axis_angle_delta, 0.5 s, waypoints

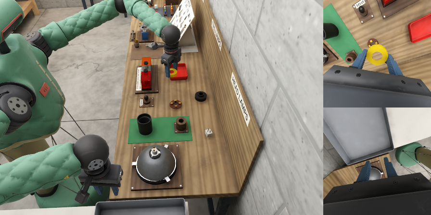R 463 -604 1072, 0 0 -100, -98 21 0, 38. L 764 27 1009, 0 0 -100, 70 72 0, 56. Base. Camera 611 -969 1782, 6 70 -72, 99 -14 -4

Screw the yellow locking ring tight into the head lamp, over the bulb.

right position: 0.0 0.0 0.0; rotation: -0.01 0.47 0.88 0.6
left position: -4.6 -13.5 -0.1; rotation: -0.01 0.00 1.00 45.7; gripper: 4.7
base: 0.0 -0.1 0.0
